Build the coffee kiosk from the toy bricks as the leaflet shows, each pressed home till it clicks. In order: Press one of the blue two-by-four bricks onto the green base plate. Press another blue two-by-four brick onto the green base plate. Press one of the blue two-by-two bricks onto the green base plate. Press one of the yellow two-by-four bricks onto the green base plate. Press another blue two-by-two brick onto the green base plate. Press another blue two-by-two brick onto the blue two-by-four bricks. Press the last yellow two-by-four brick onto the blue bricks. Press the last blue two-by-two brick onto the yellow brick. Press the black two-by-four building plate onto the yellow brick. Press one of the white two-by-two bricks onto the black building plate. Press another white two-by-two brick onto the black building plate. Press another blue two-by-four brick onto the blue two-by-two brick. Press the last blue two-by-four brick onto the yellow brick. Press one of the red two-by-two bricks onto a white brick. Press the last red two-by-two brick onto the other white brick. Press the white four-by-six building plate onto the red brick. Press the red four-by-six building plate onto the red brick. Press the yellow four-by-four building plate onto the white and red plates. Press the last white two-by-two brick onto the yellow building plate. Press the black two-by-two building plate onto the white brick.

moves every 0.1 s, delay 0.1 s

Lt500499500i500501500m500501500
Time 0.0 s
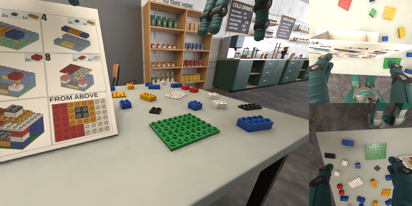C519 R538485313499600500409500459126t500425646i512574647m488574647e611434297 L443471313500600500591500541126t500575645i512426647m488426647e394426258

L497501496t500491500i500509500m500509500
L492503490t500488500i500512500m500512500
L483505481t500489500i500511500m500511500
L476507471t500492500i500511500m500511500
L470509463t500493500i500511500m500511500
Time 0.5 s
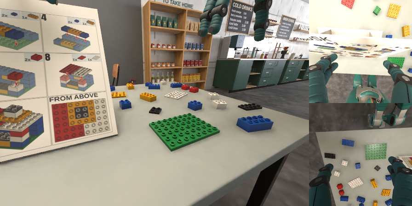C519 R538486313499600500409499459126t500425646i512574647m488574647e611434296 L438472306500600501591500541107t500563646i512439647m488439647e390427253

L466511459t500494500i500511500m500511500
L464511457t500494500i500511500m500511500e471508451
L463511456t500493500i500511500m500511500e475508447
L464511456t500493500i500511500m500511500e479511445
L464511456t500492500i500504500m500504500e484513444
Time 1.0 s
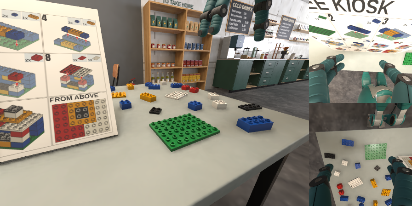C519 R538486313499600500409499459126t500425646i512574647m488574647e611434297 L418479283500600501591500541081t500553646i512455647m488455647e373431228

L464510456t500492500i500505500m500505500
L465510455t500491500
L465510455t500500499
L464511456t500491499i500511499m500511499
L467510459t500499500i500501500m500501500
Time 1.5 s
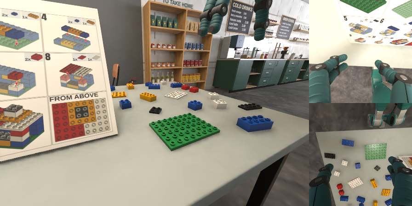C519 R538485313499600500409499459126t500425646i512574647m488574647e611434297 L398484259500600501591500541066t500544646i512461647m488461647e368439195

L471509463t500488499i500507499m500507499
L477507471t500499500i500495500m500495500
L484504480i500496500m500496500
L491502489e504506489
Lt500502500
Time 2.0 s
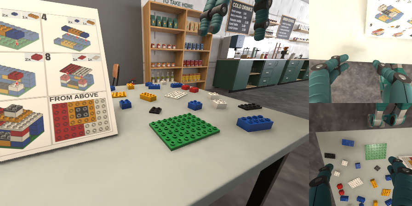C519 R538485313499600500409499459126t500425646i512574647m488574647e611434297 L385488242500600500591500541058t500538645i512463647m488463647e374445171

hold
hold
L500500500
B499499501
B499497502
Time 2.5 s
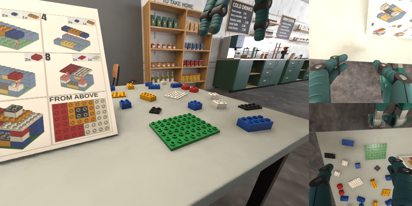C519 R538485313499600500409500459126t500425646i512574647m488574647e611434296 L385488242500600500591500541060t500539645i512462647m488462647e374446170

B498496504
B496494506
B495492507
B495490509
B494489511
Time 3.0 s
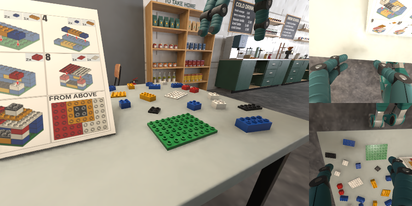C519 R538485313499600500409500459126t500425646i512574647m488574647e611434296 L385488242500600500591500541060t500539645i512462647m488462647e373446171

B493487512
B492485513
B491484515
B490482516
B489481517
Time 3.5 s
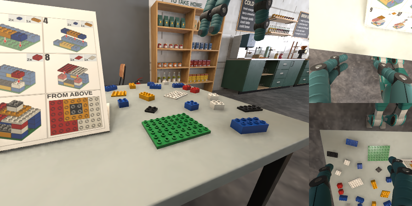C519 R538485313499600500409500459126t500425646i512574647m488574647e610434296 L385488242500600500591500541060t500539645i512462647m488462647e373446171

B489479519
B488478521
B487476522
B486475523
B486473524
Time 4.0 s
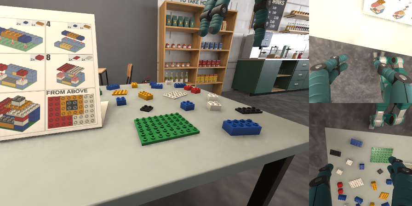C519 R538485313500600500409500459126t500425646i512574647m488574647e610434296 L385488242500600500591500541060t500539645i512462647m488462647e372446171

B485472525
B484471527
B484470528
B483468529
B482467530
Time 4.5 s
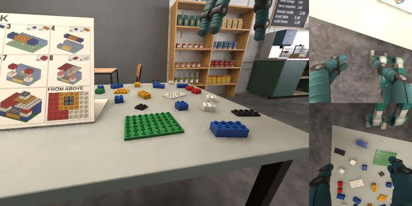C519 R538485313500600500409500459126t500425646i512574647m488574647e610434296 L385488242500600500591500541060t500539645i512462647m488462647e372446172

B482466530
L500500500 B482466531
B481465532
B481463533
B480462534
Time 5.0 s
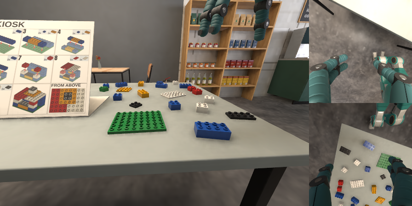C519 R538485313500600500409500459126t500425646i512574647m488574647e610434295 L385488242500600500591500541060t500539645i512462647m488462647e371446172

B480462535
B480462535
B480461535
B479460536
B479460537
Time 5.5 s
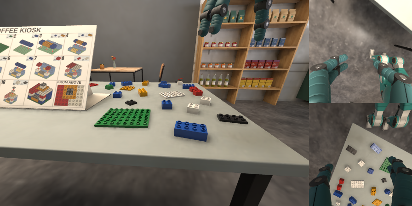C519 R538485313500600500409500459126t500425646i512574647m488574647e610434295 L385488242500600500591500541060t500539645i512462647m488462647e371446172

B479460537
B478460536
B478460536
B479459537
B479459538
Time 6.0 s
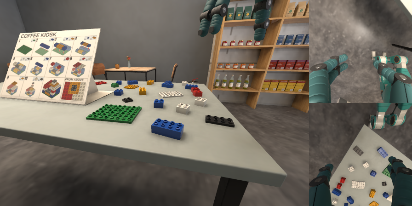C519 R538485313500600500409500459126t500425646i512574647m488574647e610434295 L385488242500600500591500541060t500539645i512462647m488462647e371446172

B479459537
B479459537
B478460537
B478460536
B479460536
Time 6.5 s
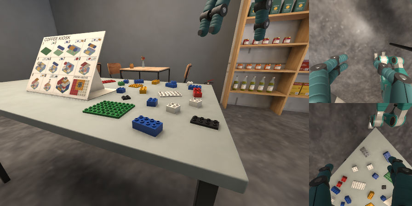C519 R538485313500600500409500459126t500425646i512574647m488574647e610434295 L385488242500600500591500541060t500539645i512462647m488462647e371446172

B480461536
B480461535
B480462534
B480462534
B480463534
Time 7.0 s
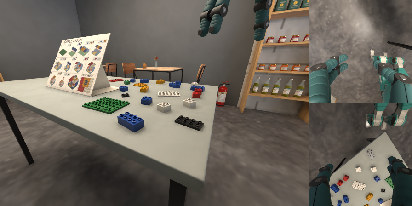C519 R538485313500600500409500459126t500425646i512574647m488574647e610434295 L385488242500600500591500541060t500539645i512462647m488462647e371446172

B481464533
B481465532
B482466531
B482467530
B483468529
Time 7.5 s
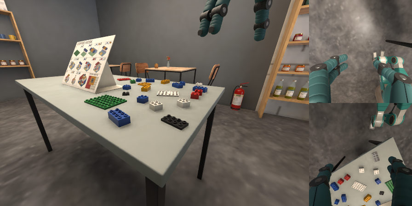C519 R538485313499600500409500459126t500425646i512574647m488574647e610434296 L385488242500600500591500541060t500539645i512462647m488462647e372446172

B483469528
B484470527
B485471526
B486473525
B486474524
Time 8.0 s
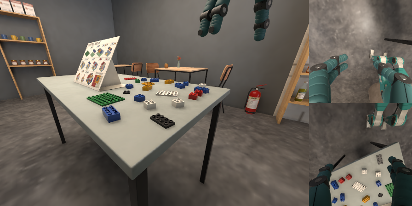C519 R538485313499600500409500459126t500425646i512574647m488574647e610434296 L385488242500600500591500541060t500539645i512462647m488462647e372446171

B486476523
B487477521
B488478520
B489479519
B490481517
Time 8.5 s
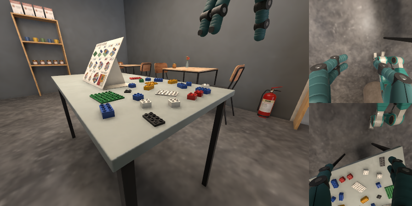C519 R538485313499600500409500459126t500425646i512574647m488574647e610434296 L385488242500600500591500541060t500539645i512462647m488462647e372446171

B491483515
B492485514
B492487513
B493488511
B494489510
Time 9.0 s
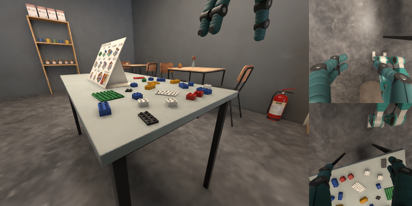C519 R538485313499600500409500459126t500425646i512574647m488574647e611434296 L385488242500600500591500541060t500539645i512462647m488462647e373446171

B495491508
B496493506
B497495505
B498496504
hold
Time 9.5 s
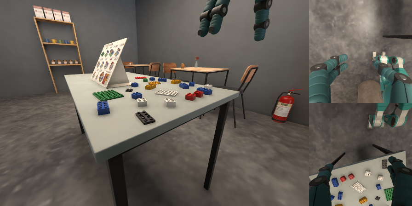C519 R538485313499600500409500459126t500425646i512574647m488574647e611434296 L385488242500600500591500541060t500539645i512462647m488462647e374446170

hold
B501498502
B502494505
B503490508
B504487510
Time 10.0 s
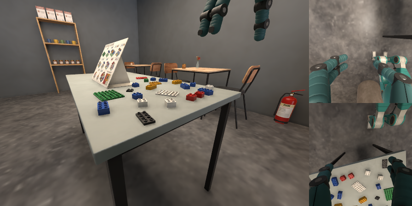C519 R538485313500600500409500459126t500425646i512574647m488574647e611434296 L385488242500600500591500541060t500539645i512462647m488462647e374446170

B504485512
B505483515
B507480517
B508477519
B508474521
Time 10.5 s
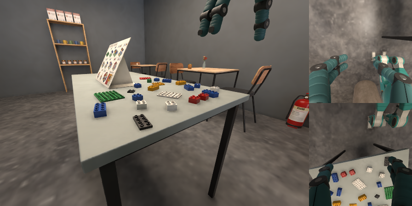C519 R538485313500600500409500459126t500425646i512574647m488574647e611434295 L385488242500600500591500541060t500539645i512462647m488462647e373446170

B509472523
B510471525
B510469526
B511467527
B512466529
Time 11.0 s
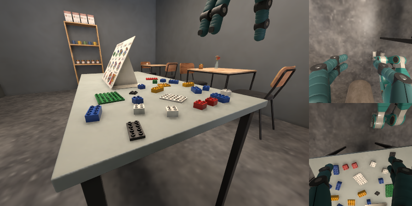C519 R538485313500600500409500459126t500425646i512574647m488574647e611434294 L385488242500600500591500541060t500539645i512462647m488462647e372446170

B512465530
B512463531
B513462531
B513462532
B513462532
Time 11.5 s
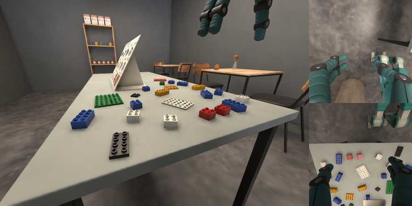C519 R538485313499600500409500459126t500425646i512574647m488574647e610434294 L385488242500600500591500541060t500539645i512462647m488462647e372446170

B513462532
B513462532
B513463531
B512463531
B512464530
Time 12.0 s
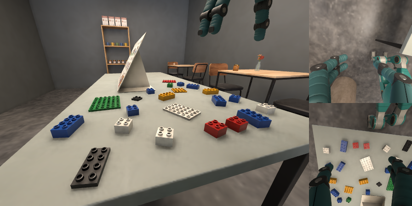C519 R538485313499600500409500459126t500425646i512574647m488574647e610434294 L385488242500600500591500541060t500539645i512462647m488462647e372446170

B512465529
B511467528
B510468527
B510470525
B509472523
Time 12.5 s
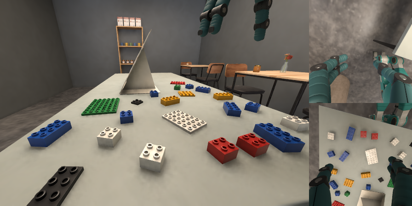C519 R538485313499600500409500459126t500425646i512574647m488574647e611434294 L385488242500600500591500541060t500539645i512462647m488462647e372446170

B509474521
B508477519
B507479518
B506482516
B505485513
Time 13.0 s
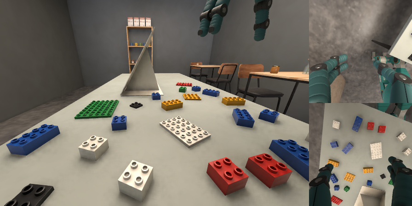C519 R538485313499600500409500459126t500425646i512574647m488574647e611434295 L385488242500600500591500541060t500539645i512462647m488462647e373446170

B504488510
B503490508
B502493505
B501496503
hold
